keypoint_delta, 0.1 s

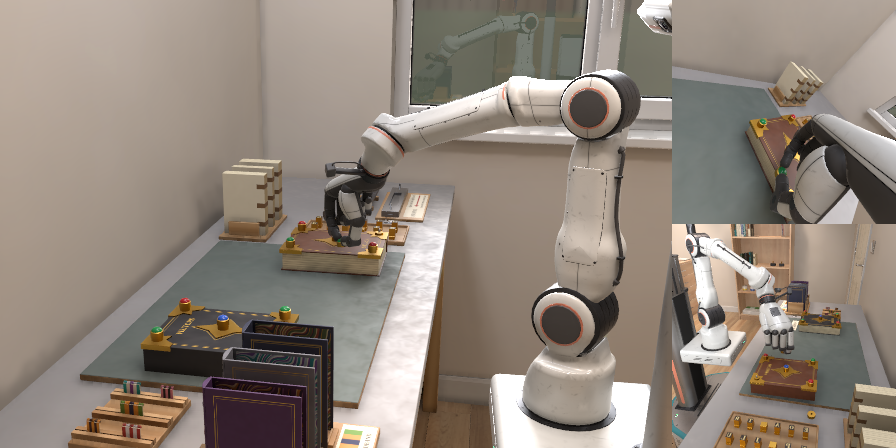R 17 537 1577, -3 100 3, -42 -5 91, 3, tips 24 47 155, 27 80 158, 10 62 93, -14 60 82, -31 58 75. Base. Camera 1423, 0 30 95, 100 -1 0

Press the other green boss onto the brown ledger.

R531492550500501504506501498t502515493i501486492m500501498r500500499l500500500 B500500500
